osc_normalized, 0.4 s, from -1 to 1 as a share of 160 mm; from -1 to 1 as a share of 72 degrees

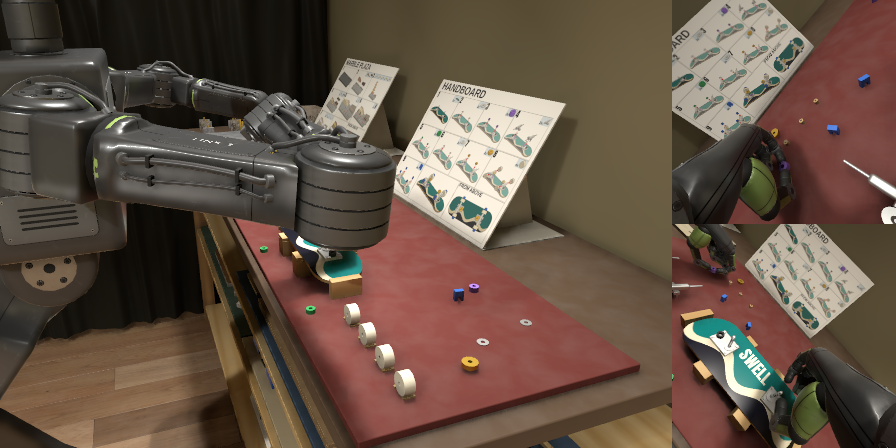R 406 -55 84, 0 0 -100, 95 30 0, 12, tips 18 27 106, 18 66 107, 6 43 74, -10 40 66, -21 39 60. L 514 285 26, 0 0 -100, -92 39 0, 3, tips 18 -34 106, 19 -59 108, 7 -44 64, -10 -41 58, -22 -41 52. Base. Camera 136 -851 425, 31 88 -36, 94 -34 -1

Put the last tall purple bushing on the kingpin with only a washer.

[0.241, -0.188, 0.000, -0.001, 0.000, -0.085, 0.75, 0.000, 0.000, 0.000, 0.000, 0.000, 0.000, 0.000, 0.000, 0.000, 0.000, 0.000, 0.000, 0.000, 0.000, 0.000, -0.212, -0.413, 0.180, -0.003, -0.001, 0.026, 0.99, 0.000, 0.000, 0.000, 0.000, 0.000, 0.000, 0.000, 0.000, 0.000, 0.000, 0.000, 0.000, 0.000, 0.000, 0.000, 0.000, 0.000, 0.000]
